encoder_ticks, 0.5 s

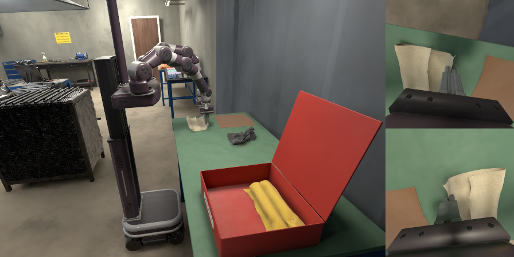R joints -33 62 40 42 0 34 -57, 461 66 40, 1 0 -100, -100 1 -1, 3. L joints 7 58 31 76 0 15 -97, 462 236 40, 1 0 -100, 100 -1 1, 3. Torso joints 888. Base. Camera 182 -1377 631, 11 91 -40, 99 -14 -4
1677,2756,2508,2531,2044,2438,1405,3,2123,2703,2400,2911,2047,2220,941,3,888,0,0,2048

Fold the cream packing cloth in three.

1632,2596,2630,2650,1947,2313,1539,0,2131,2581,2488,3041,2016,2062,970,0,888,0,0,2048
